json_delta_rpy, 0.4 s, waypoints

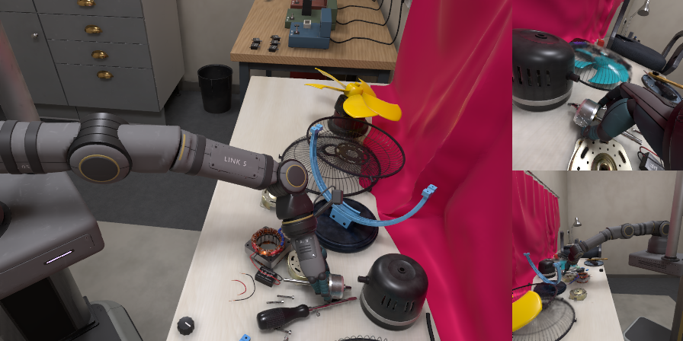R 458 486 22, 29 30 -91, 73 -68 1, 24, tips 12 12 104, 12 61 105, 5 37 55. Camera 714 119 642, -62 48 -63, 61 79 0

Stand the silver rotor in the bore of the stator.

{"arm": {"position": {"x": -2.9, "y": -0.4, "z": 48.1}, "rotation": {"roll": -10.6, "pitch": -1.8, "yaw": 10.3}, "grip": 0.11, "thumb": {"thumb_x": 2.2, "thumb_y": 28.7, "thumb_z": -7.8}, "index": {"index_x": 4.6, "index_y": -27.1, "index_z": -9.8}, "middle": {"middle_x": 0.0, "middle_y": 1.0, "middle_z": -2.8}}}
